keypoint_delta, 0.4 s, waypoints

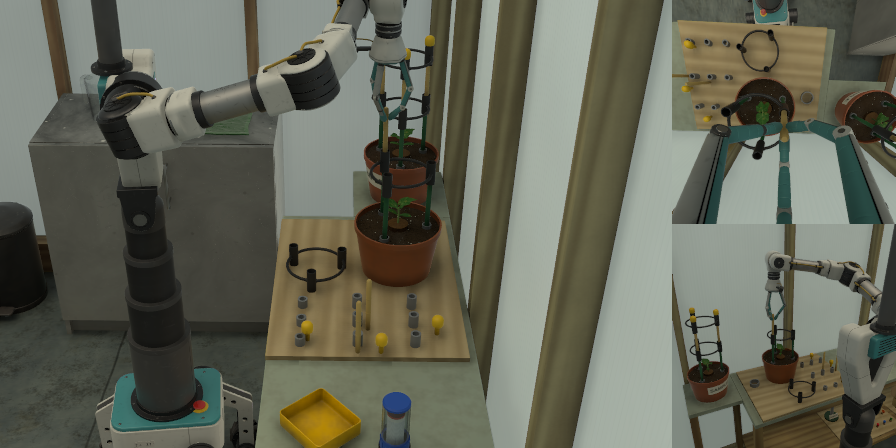R 122 870 1899, 1 100 2, 48 -2 88, 5, tips 0 -8 197, 8 5 197, -8 5 197. Base. Camera 2074, 0 52 85, 100 0 0

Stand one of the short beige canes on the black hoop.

R502503503496499490500500498t500499500i501500501m499501501 B500500500
